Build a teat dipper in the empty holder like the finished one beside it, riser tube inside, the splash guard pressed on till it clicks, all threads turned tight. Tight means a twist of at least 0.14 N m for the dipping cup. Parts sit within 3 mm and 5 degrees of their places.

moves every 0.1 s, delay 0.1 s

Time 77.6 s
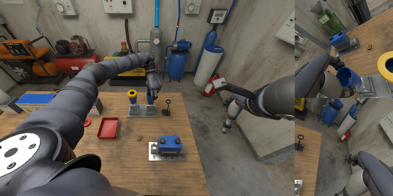C547 R568586304500600500547500588096t515488623i521606624m504606625r487607622l472604602e625536238 L506627370500600500468500595043t522483625i522423626m505427625r490457556l478459551e448570340

Lt500501500i500498500m500498500
Lt500502500i500497500m500497500
Lt499503500i500497500m500496500
Lt497508500i500492500m500490500r500501502l500501501
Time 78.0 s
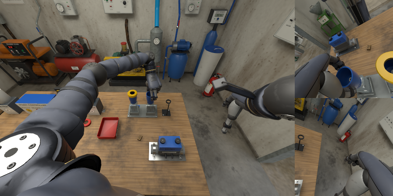C546 R568586304500600500547500588096t515488623i521606624m504606625r487607622l472604602e626536238 L506627370500600500469500595049t523486625i522420626m505424625r490457556l478459551e448570340

Lt495514500i501486500m501484500r500503504l501503503
Lt495511500i501490500r500502506l501502505
Lt496506500r500501504
Lt497502500
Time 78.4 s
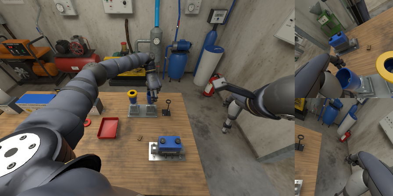C546 R568586304500600500547500588096t515488623i521606624m504606625r487607622l472604602e625536238 L506627370500600500469500595076t518499625i523408626m506408625r490460561l479461555e448570340

L500499500t498500500r500500502l500500502
Lr500500502
Lr500500502l500500502
L500499500r500500502l501500502
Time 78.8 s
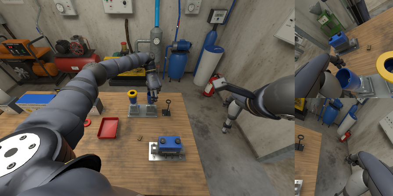C546 R568586304500600500547500588096t515488623i521606624m504606625r487607622l472604602e625536238 L506627370500600500469500595077t516499625i523407626m506407625r490460564l478461558e448569340

L500493500r500500502
L500485500
L499475499
L497465498500499500500
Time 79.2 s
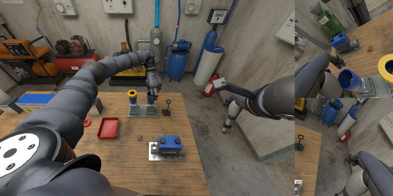C547 R568586304500600500547500588096t515488623i521606624m504606625r487607622l472604602e625536238 L506623370500600500469500595077t515499625i523407626m506407625r490460566l479461559e448568340

L489462495500494500500
L477466490500489500500e460483495
L467480486500484500500
L463497484499482500500
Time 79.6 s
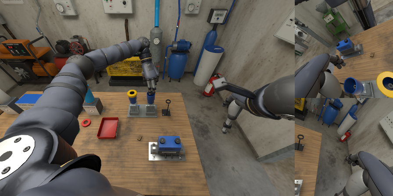C547 R568586304500600500547500588096t515488623i521606624m504606625r487607622l472604602e625536238 L499608368500600501458499591077t515499625i523407626m506407625r490460566l479461559e438562340

L462509484499481500500
L463514484499481500500
L464515483500481500500
L463515483500481500500
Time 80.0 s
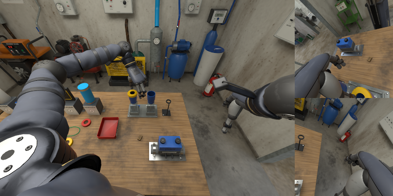C547 R568586304500600500547500588096t515488623i521606624m504606625r487607622l472604602e626536238 L483612360500600500434500575077t515499625i523407626m506407625r490460566l479461559e415562331

L462514483500480500500
L462515483499481500500
L463515483499481499500
L463515484500481500500
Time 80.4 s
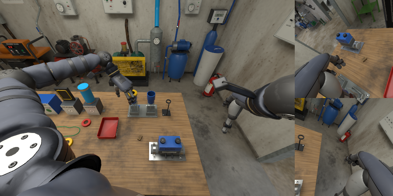C546 R568586304500600500547500588096t515488623i521606624m504606625r487607622l472604602e626536238 L467618353500600500415500553077t515499625i523407626m506407625r490460566l479461559e395563317

L462515483500481500500
L462516483500481500500
L462516483500481500500
L463516483500481500500e480490459
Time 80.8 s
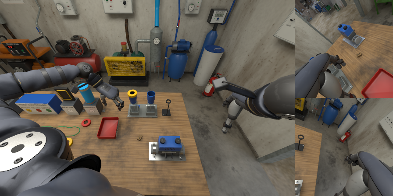C546 R568586304500600500547500588096t515488623i521606624m504606625r487607622l472604602e626536238 L451625346500600500403500526077t515499625i523407626m506407625r490460566l479461559e381559299

L463517483500481500500
L462517483500481500500
L461518482500481500500
L462518482500481500500
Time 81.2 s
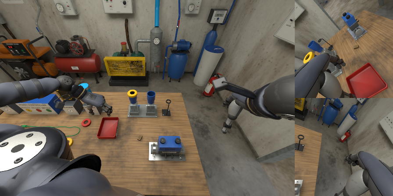C546 R568586304500600500547500588096t515488623i521606624m504606625r487607622l472604602e626536238 L434633338500600500400500497077t515499625i523407626m506407625r490460566l479461559e374554281

L462518482500481500500
L461519482500481500500
L461520482500481500500
L461521482500481501500
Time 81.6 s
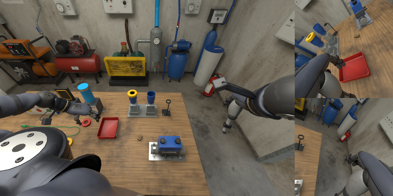C546 R568586304500600500547500588096t515488623i521606624m504606625r487607622l472604602e625536238 L417641330500600500405500469077t515499625i523407626m506407625r490460566l479461559e372550265

L461521482500481501500
L461521482500481500500
L461521481500481500500
L461522481500482500500
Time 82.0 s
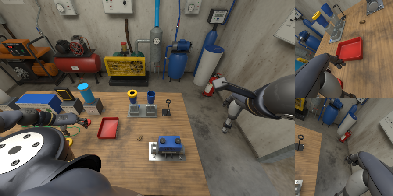C546 R568586304500600500547500588096t515488623i521606624m504606625r487607622l472604602e625536238 L400650322500600500418500443077t515499625i523407626m506407625r490460566l479461559e372551253

L464520483500483500500
L469517486500485500500
L476513489500489501500
L484510492500492501500
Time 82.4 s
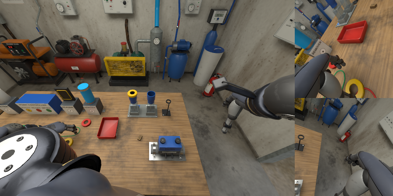C546 R568586304500600500547500588096t515488623i521606624m504606625r487607622l472604602e626536238 L386659315501600500434500425077t515499625i523407626m506407625r490460566l479461559e373557242

L491506496
hold
L500500500500500500500
hold
hold
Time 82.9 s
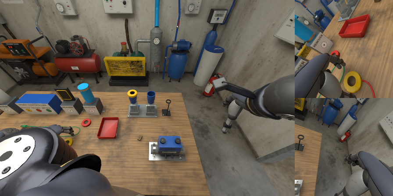C546 R568586304500600500547500588096t515488623i521606624m504606625r487607622l472604602e626536238 L382661313500600500438500421077t515499625i523407626m506407625r490460566l479461559e373559239

L500503499
L500508499
L500513499
L500516500
L500515500
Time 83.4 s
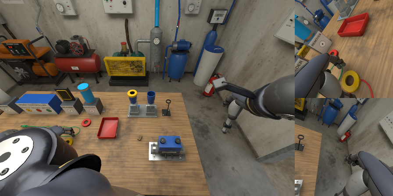C546 R568586304500600500547500588096t515488623i521606624m504606625r487607622l472604602e625536238 L382664313500600500438500421077t515499625i523407626m506407625r490460566l479461559e373562240

L500511500
L500506500
hold
hold
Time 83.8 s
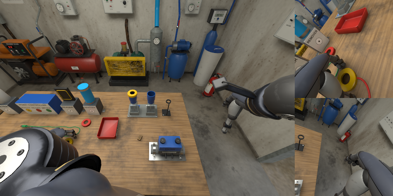C546 R568586304500600500547500588096t515488623i521606624m504606625r487607622l472604602e626536238 L382669313500600500438500422077t515499625i523407626m506407625r490460566l479461559e373566240

L500500499m500501500
Lt500496500i500504500m500505500
hold
Lm500505500
Lt499497500i501503500m500505500
